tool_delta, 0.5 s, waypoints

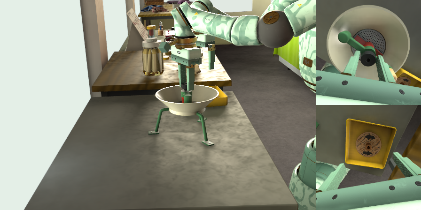R 156 340 1467, 0 100 0, -49 0 87, 110. L 74 334 1155, 0 100 0, -43 0 90, 39. Base. Camera 494, -2 32 95, 100 5 0

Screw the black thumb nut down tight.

R500500500499500500500 L501500499500501421461 B500500500
